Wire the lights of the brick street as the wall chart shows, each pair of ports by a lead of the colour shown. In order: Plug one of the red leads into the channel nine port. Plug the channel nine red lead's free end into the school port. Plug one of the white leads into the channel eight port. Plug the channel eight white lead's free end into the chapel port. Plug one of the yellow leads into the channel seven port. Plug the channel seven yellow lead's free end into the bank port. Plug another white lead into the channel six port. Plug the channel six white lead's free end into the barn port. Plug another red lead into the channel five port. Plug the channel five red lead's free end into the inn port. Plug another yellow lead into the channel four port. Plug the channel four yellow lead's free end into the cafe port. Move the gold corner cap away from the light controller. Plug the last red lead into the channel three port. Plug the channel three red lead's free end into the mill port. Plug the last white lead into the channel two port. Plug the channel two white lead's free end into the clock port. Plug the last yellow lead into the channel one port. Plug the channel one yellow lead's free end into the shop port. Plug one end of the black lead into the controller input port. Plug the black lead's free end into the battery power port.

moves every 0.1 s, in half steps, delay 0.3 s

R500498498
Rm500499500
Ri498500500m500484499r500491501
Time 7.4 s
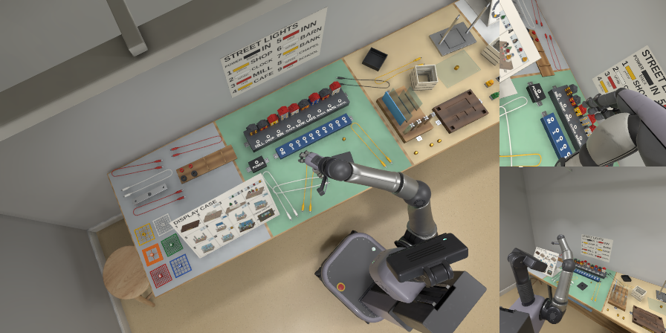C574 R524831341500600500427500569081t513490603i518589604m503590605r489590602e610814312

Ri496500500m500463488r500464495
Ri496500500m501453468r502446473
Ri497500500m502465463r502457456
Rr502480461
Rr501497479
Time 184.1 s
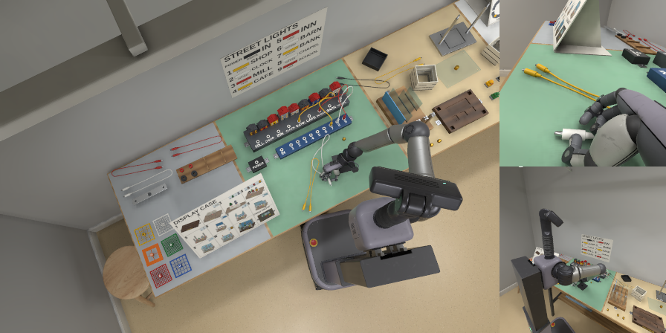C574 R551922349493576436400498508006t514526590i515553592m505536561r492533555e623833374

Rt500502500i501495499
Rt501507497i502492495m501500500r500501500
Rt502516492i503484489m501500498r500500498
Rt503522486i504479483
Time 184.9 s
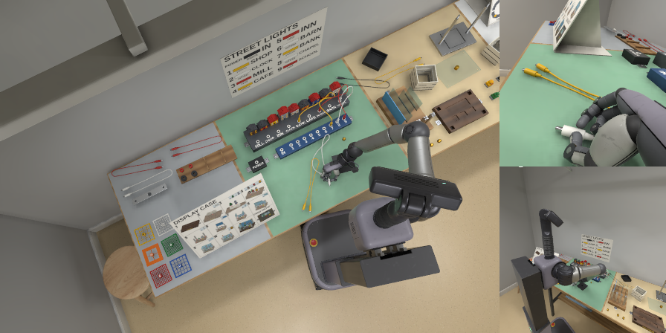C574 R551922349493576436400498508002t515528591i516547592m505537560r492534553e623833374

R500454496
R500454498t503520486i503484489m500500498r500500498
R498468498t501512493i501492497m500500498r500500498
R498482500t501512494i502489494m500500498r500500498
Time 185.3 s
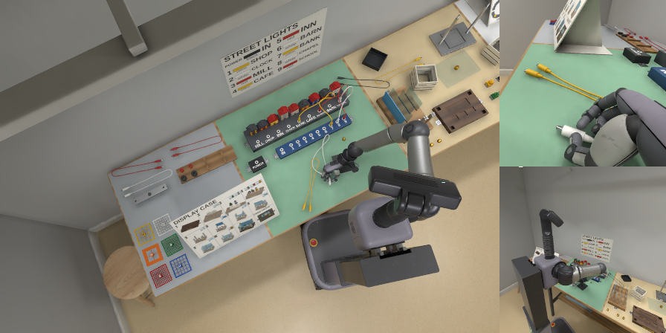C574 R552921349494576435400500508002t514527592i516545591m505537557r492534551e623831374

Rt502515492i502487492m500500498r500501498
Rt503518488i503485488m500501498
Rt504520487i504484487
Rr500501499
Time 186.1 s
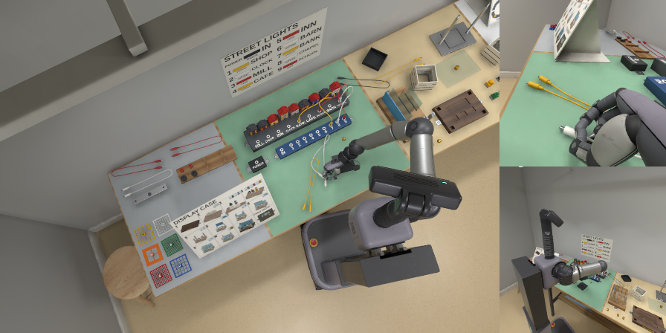C574 R552914349494575435400500509000t512535589i517540590m506538553r492535547e624826374

Rt504496502i500506503m500498505r500500504
Rt504499500i501503501m500498506r500499505
hold
R498504498
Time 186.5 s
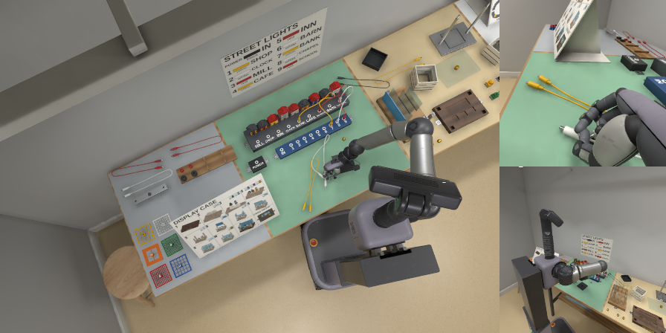C574 R552914349494575435400500509000t510536588i517538589m506539551r492536546e624826374

R498510498t502509495i501492494m500500501
R498522498t504517489i503486488m500500499
R500532498t504517488i504485487m500500498r500500498
R500538498t503512492i504489491
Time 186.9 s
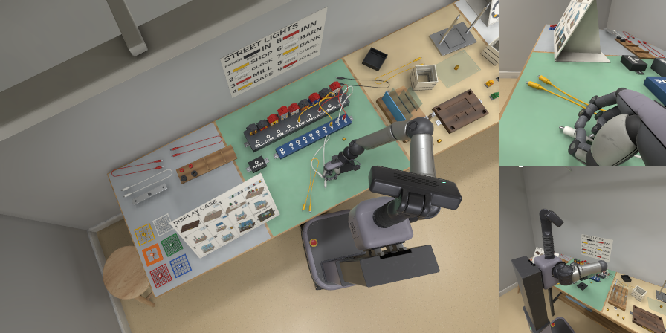C574 R552915349494575435400500509000t513534589i518543591m506537557r492535550e624826374

R500538498t502507495i503493495m500500498
R498530498t501502498i502498498m500500498r500501498
R498522500t501500500i502500500
Rt501496501i501505501m500500501r500500501
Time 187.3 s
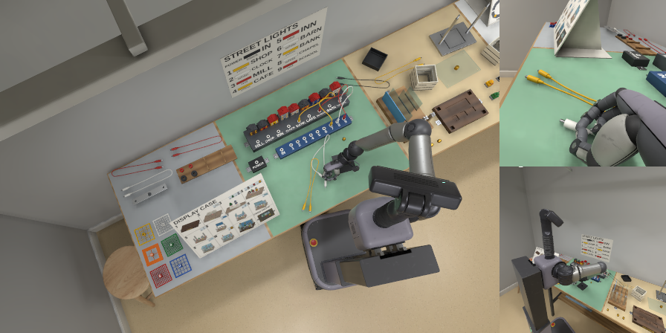C574 R552918349494575434400500509000t513535589i516542590m506537556r492535550e623830374

Rt500489502i499511502m500500504r500498505
Rt500486502i498515502m500500505r500498506
Ri498514502m500500505r500499504
Rt501495500i498509501m500500505r500500503
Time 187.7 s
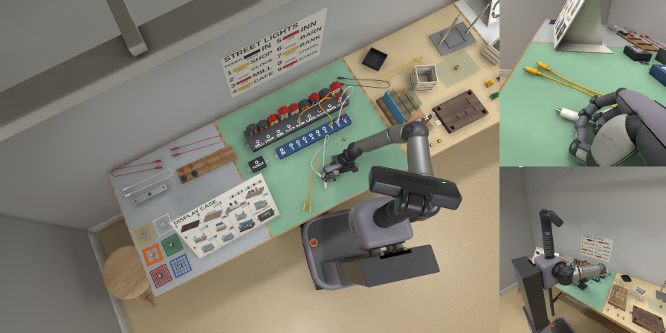C574 R552923349494575434400500508000t513534588i518543590m506537553r492536547e623834374

Rt501499500r500500503
R498498498t501501500i498503501r500500504
R500490504i498501501r500501504
R501476520t500501500i497500501r500501503
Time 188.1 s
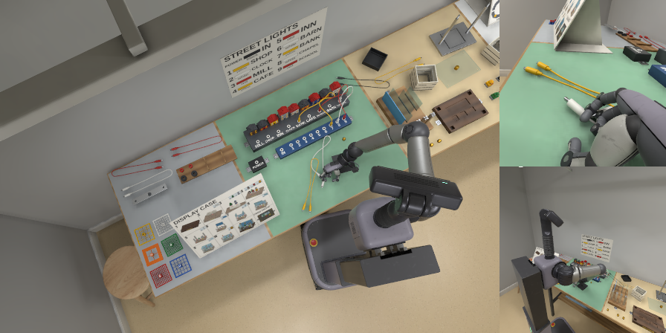C574 R552923349494576435400499509014t513521590i516557591m506537560r492533553e623834374

R502464536t500501500i498499500
R502464542i500498500r500500499
R502470538t500501500i500497499r500500498
R501482524
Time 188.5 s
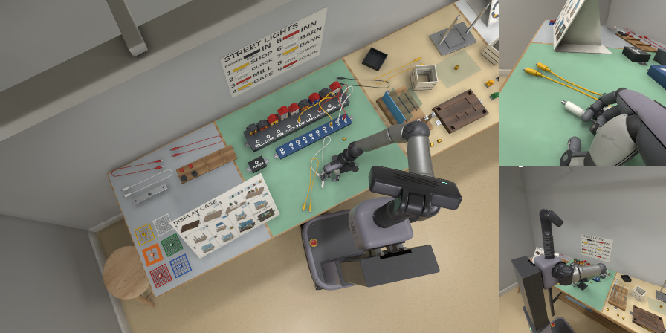C574 R552922350494575435400500509014t514522590i514559592m506537562r492534557e623832374

hold
hold
R500498500
hold
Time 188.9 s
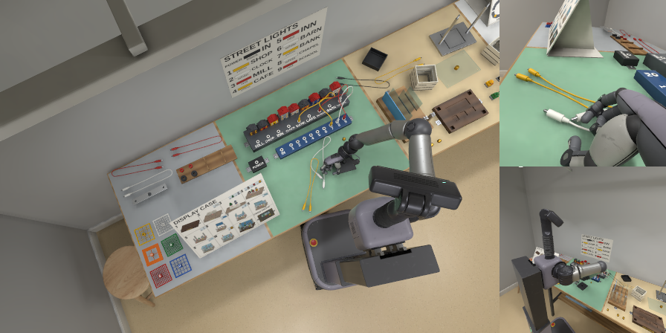C574 R552917356494575435400500509012t514522590i514556592m506537562r492534556e623828374

hold
hold
R498500498
R498502498
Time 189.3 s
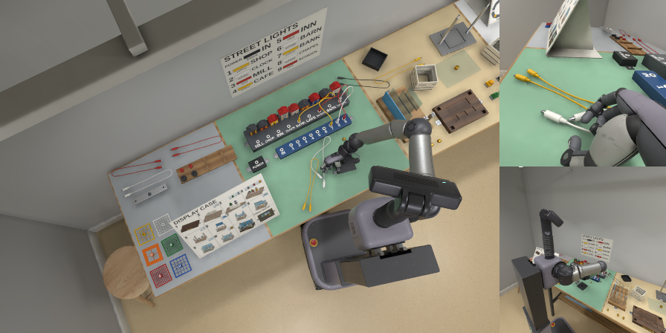C574 R552916357494575435400500508011t514523590i514556591m506537562r492534556e623828374

hold
hold
hold
R494498498502494500500
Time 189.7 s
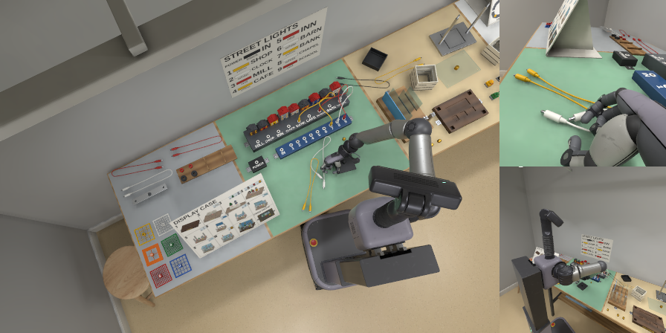C574 R552916357494575435400500509011t514523590i514556591m506537562r492534556e623828374

R488498495504486500500
R476496491508470500500
R467496486510458500500
R459494484512450501500
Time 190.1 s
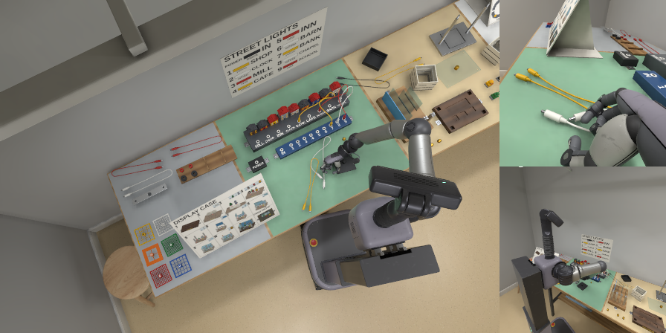C574 R552917357495576435400500507011t514523590i514556591m506537562r492534556e623828374

R459494484512452501500
R465494486508464500500
R474496489506476500500
hold
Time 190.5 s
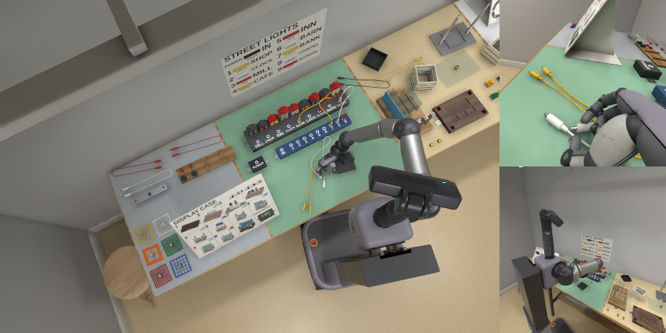C574 R547916355510579440401500484011t514523590i514556591m506537562r492534556e613827374

hold
hold
hold
R500502494
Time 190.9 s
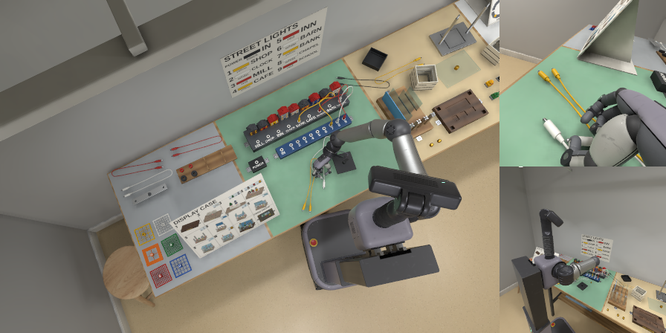C574 R544916354517581444404500471011t514523590i514556591m506537562r492534556e605826373

R503506488
R505514476
R507520468500498500500
R508526464
R508528466
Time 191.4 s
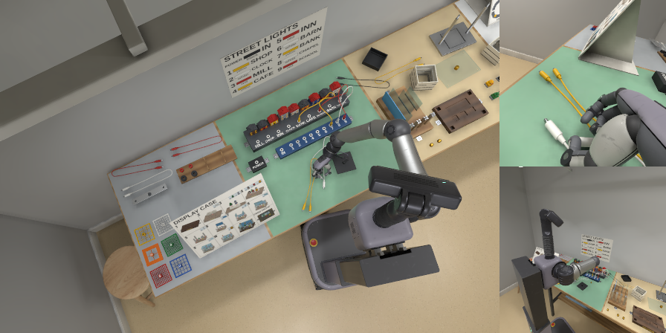C574 R544916353517581444405500470011t514523590i514556591m506537562r492534556e604826373

R507528472
R505524480
R503518488
R502516492
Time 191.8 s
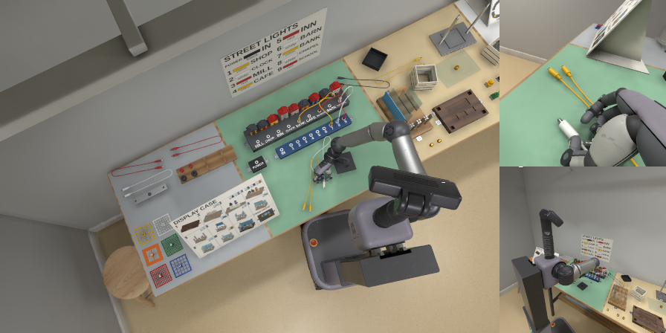C574 R545921347518581444405500469011t514523590i514556591m506537562r492534556e605829373

hold
hold
R506512496496500498500
hold
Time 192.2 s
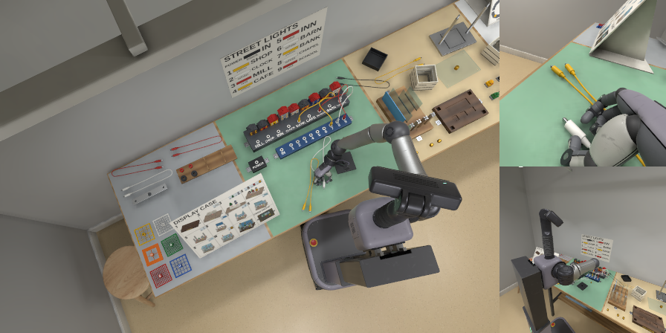C574 R545922346517582445405500469011t514523590i514556591m506537562r492534553e605830373

Rr500500504
hold
R506516494r499500505
R510522494494502496500
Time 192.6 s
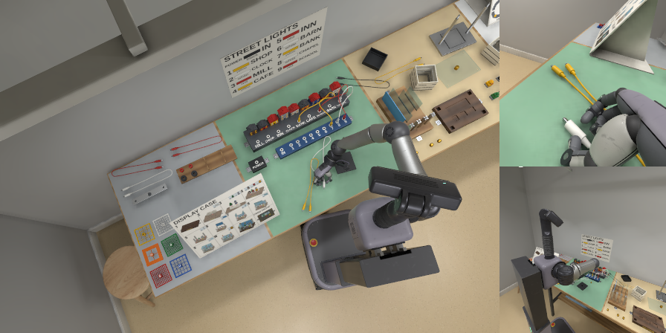C574 R545922346517582445405499469011t514523590i514556591m506537562r492534552e605830373

R512526493492502496500t501505500i501495500r500500504
hold
Rt500504500r500499504
Rt500502500i500495500r500499505
